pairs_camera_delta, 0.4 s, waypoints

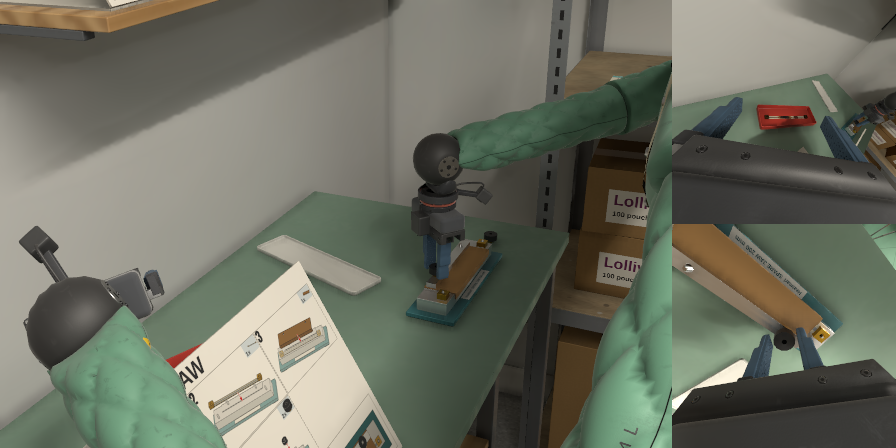R 182 78 1472, 3 90 43, 40 38 -83, 35. L -266 85 921, -19 -2 98, 92 -35 17, 110. Base. Camera 1584, -3 -91 -42

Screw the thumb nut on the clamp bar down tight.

R: position x=+0 y=+0 z=-1 rotation rx=-1.8 ry=-49.4 rz=-23.1 | L: position x=+0 y=+0 z=+0 rotation rx=+0.0 ry=+0.0 rz=+0.0 | base forward=+0 left=+0 turn_left=+0.0
